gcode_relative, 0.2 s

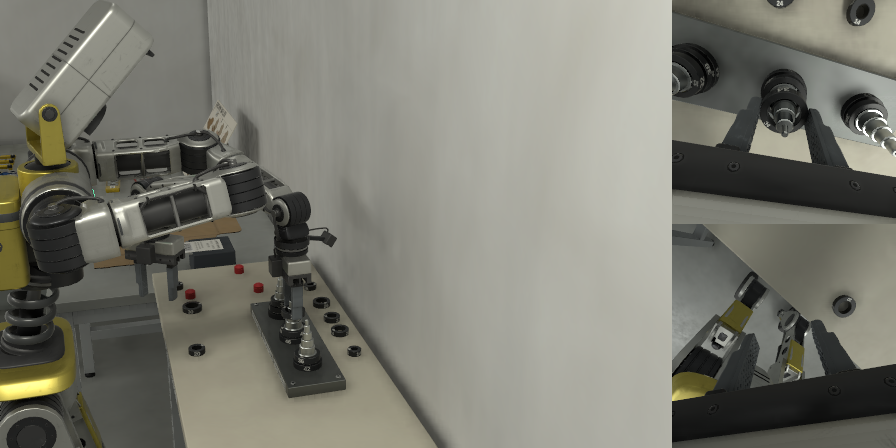R 222 69 112, 0 0 -100, 79 -61 0, 57. L 473 -48 90, 0 -1 -100, -1 -100 1, 47. Base. Camera 51 -1527 813, 31 89 -33, 94 -33 0

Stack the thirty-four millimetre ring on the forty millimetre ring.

T2 G91 G1 X0.2 Y0.2 Z-10.7 A0.0 B0.0 C0.0 S36.6
